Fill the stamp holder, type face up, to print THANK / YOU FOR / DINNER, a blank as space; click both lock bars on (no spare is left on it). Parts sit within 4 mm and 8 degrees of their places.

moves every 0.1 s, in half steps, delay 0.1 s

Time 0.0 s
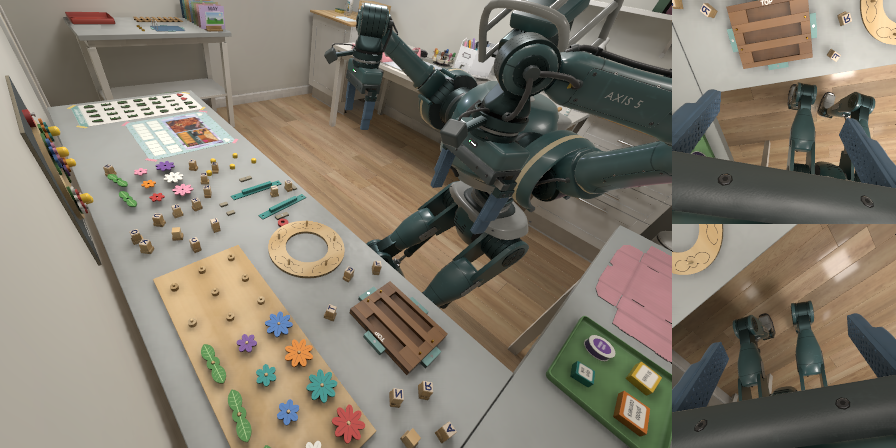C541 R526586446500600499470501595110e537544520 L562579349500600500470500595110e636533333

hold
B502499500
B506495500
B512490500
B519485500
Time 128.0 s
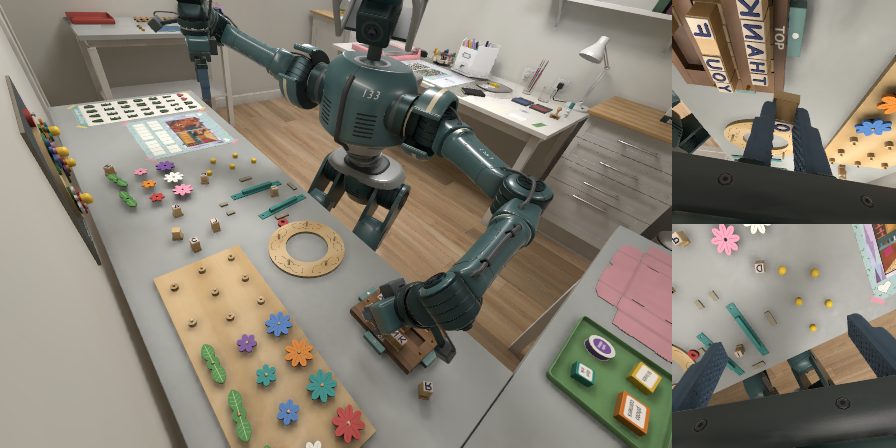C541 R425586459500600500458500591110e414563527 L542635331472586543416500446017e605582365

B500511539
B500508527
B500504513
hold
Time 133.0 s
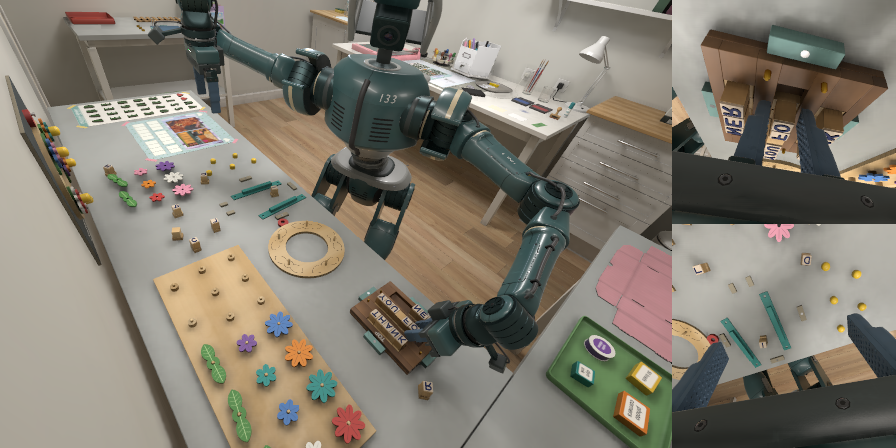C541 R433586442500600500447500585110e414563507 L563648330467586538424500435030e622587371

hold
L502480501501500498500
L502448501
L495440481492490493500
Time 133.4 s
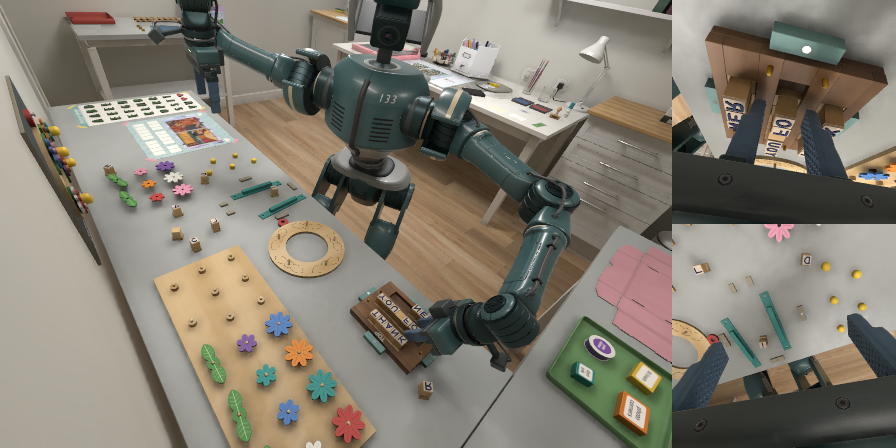C541 R433586442500600500447500585110e414563507 L563646331467586539424500435034e622587371

L488458446484472483500
L488486411475450468500
L500506383468430453500
L514520392468428448500e432474478
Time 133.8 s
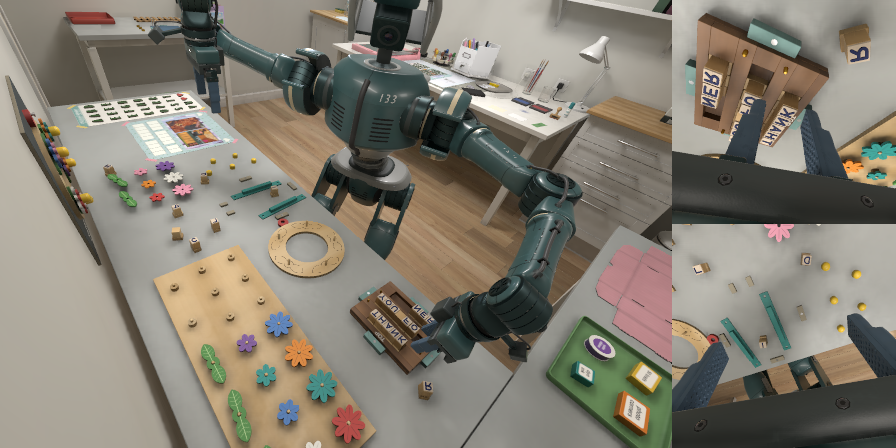C541 R433586442500600500447500585110e414563507 L562639317475595519443502418034e619582369

L524530418477438453500
L523526453486458468500
L513516482492480486500
hold
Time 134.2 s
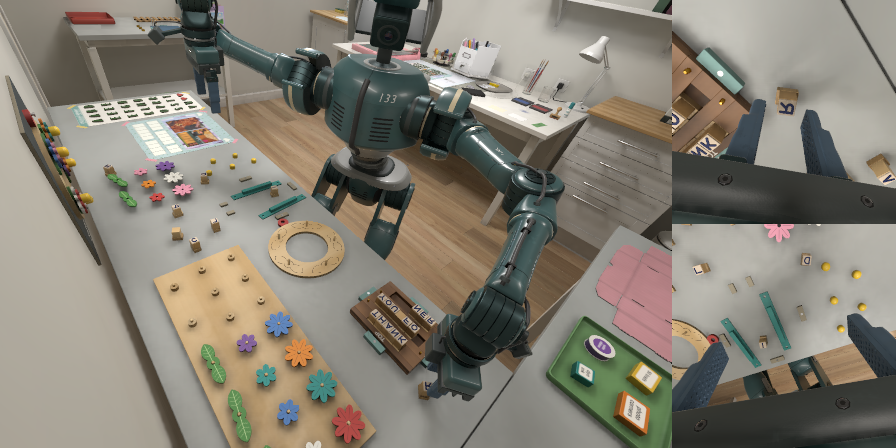C541 R433586442500600500447500585110e414563507 L566643303500600501478501402034e606579366

hold
L501504498500500500500
L498518499501492498500
L498534499501486498500
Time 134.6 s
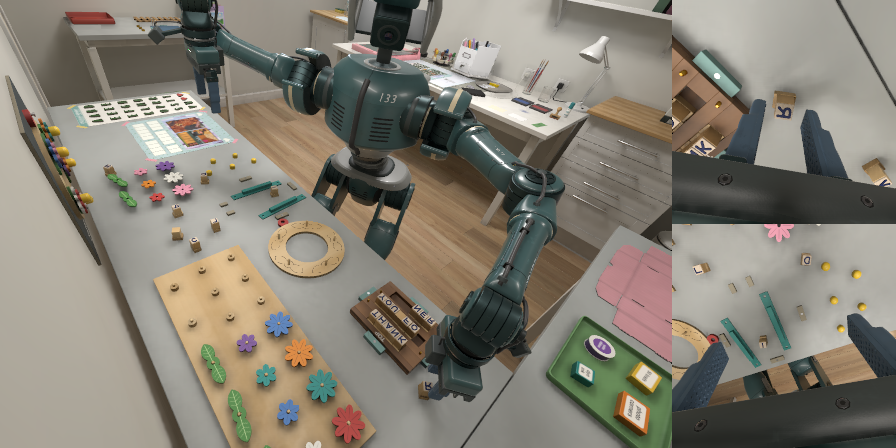C541 R433586442500600500447500585110e414563507 L566644303500600500479500402034e606579366

L500536500500488500500
L500530500
L500516500
hold
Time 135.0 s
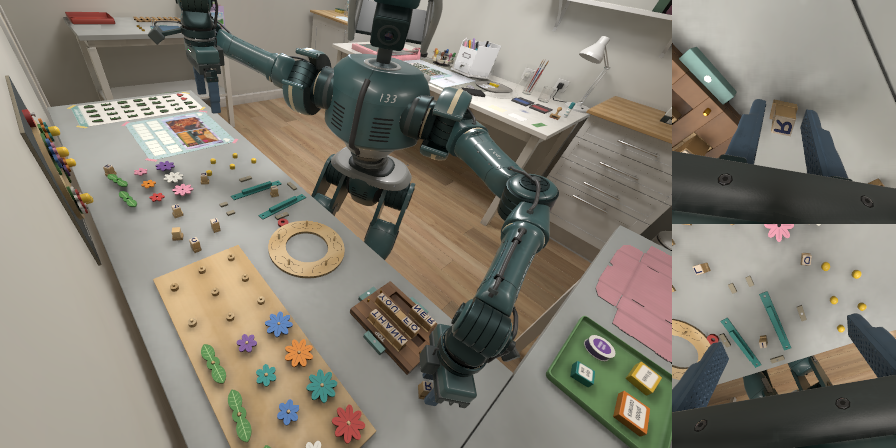C541 R433586442500600500447500585110e414563507 L566651303500600500486500401034e605582365

hold
L500500500500500500477
hold
hold
hold
